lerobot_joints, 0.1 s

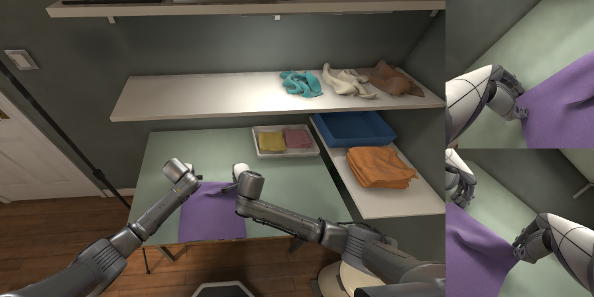R joints 20 26 -60 99 -9 -67 70, 565 -94 882, 9 0 -100, 100 4 9, 0, tips 17 42 134, 25 58 136, 6 57 135, -11 52 131. L joints 20 13 -39 80 5 -64 41, 606 121 821, -16 1 -99, -99 6 16, 35, tips 14 -25 135, 25 -76 135, 7 -76 135, -11 -77 132. Torso joints 928. Base. Camera 133 -5 1623, 65 -4 -76, -6 -100 0
{"right_j1.pos": 20.2, "right_j2.pos": 26.4, "right_j3.pos": -59.7, "right_j4.pos": 98.8, "right_j5.pos": -8.9, "right_j6.pos": -67.1, "right_j7.pos": 69.9, "right_grip.pos": 0, "right_thumb_x.pos": 17.1, "right_thumb_y.pos": 41.7, "right_thumb_z.pos": 134.0, "right_index_x.pos": 25.3, "right_index_y.pos": 57.7, "right_index_z.pos": 136.5, "right_middle_x.pos": 6.1, "right_middle_y.pos": 57.3, "right_middle_z.pos": 135.3, "right_ring_x.pos": -11.4, "right_ring_y.pos": 51.5, "right_ring_z.pos": 131.2, "left_j1.pos": 19.9, "left_j2.pos": 13.2, "left_j3.pos": -39.2, "left_j4.pos": 79.8, "left_j5.pos": 4.7, "left_j6.pos": -64.4, "left_j7.pos": 41.2, "left_grip.pos": 34, "left_thumb_x.pos": 14.4, "left_thumb_y.pos": -25.3, "left_thumb_z.pos": 134.6, "left_index_x.pos": 25.1, "left_index_y.pos": -76.3, "left_index_z.pos": 135.0, "left_middle_x.pos": 6.6, "left_middle_y.pos": -76.3, "left_middle_z.pos": 135.4, "left_ring_x.pos": -11.4, "left_ring_y.pos": -77.0, "left_ring_z.pos": 131.6, "t1.pos": 928.0, "forward.pos": 0.0, "left.pos": 0.0, "turn_left.pos": 0.0}

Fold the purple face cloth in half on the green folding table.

{"right_j1.pos": 20.2, "right_j2.pos": 26.4, "right_j3.pos": -59.7, "right_j4.pos": 98.8, "right_j5.pos": -8.9, "right_j6.pos": -67.1, "right_j7.pos": 69.9, "right_grip.pos": 0, "right_thumb_x.pos": 18.1, "right_thumb_y.pos": 53.7, "right_thumb_z.pos": 130.0, "right_index_x.pos": 23.5, "right_index_y.pos": 47.9, "right_index_z.pos": 133.2, "right_middle_x.pos": 6.0, "right_middle_y.pos": 54.7, "right_middle_z.pos": 133.9, "right_ring_x.pos": -11.4, "right_ring_y.pos": 51.4, "right_ring_z.pos": 131.2, "left_j1.pos": 19.1, "left_j2.pos": 13.3, "left_j3.pos": -39.3, "left_j4.pos": 80.9, "left_j5.pos": 4.2, "left_j6.pos": -64.8, "left_j7.pos": 41.4, "left_grip.pos": 33, "left_thumb_x.pos": 14.1, "left_thumb_y.pos": -25.3, "left_thumb_z.pos": 134.6, "left_index_x.pos": 25.0, "left_index_y.pos": -76.4, "left_index_z.pos": 135.0, "left_middle_x.pos": 6.6, "left_middle_y.pos": -76.2, "left_middle_z.pos": 135.4, "left_ring_x.pos": -11.4, "left_ring_y.pos": -77.0, "left_ring_z.pos": 131.5, "t1.pos": 928.0, "forward.pos": 0.1, "left.pos": 0.0, "turn_left.pos": 0.0}
